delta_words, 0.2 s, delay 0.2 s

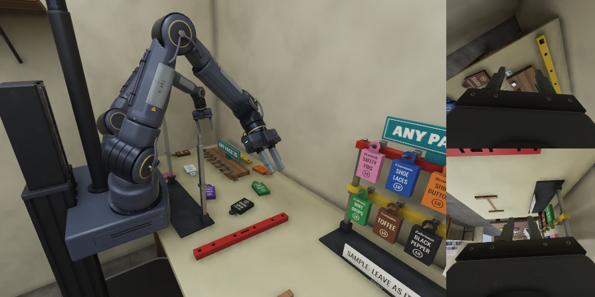R 156 331 639, 39 71 -58, 84 -1 54, 29. L -116 427 1358, 15 99 3, 99 -15 -4, 66. Base. Camera 559, -1 38 92, 100 2 0

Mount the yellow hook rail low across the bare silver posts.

R right 0 L right 96 down 8 near 20 tipnear 2 ccw 17 tipleft 2 close 11
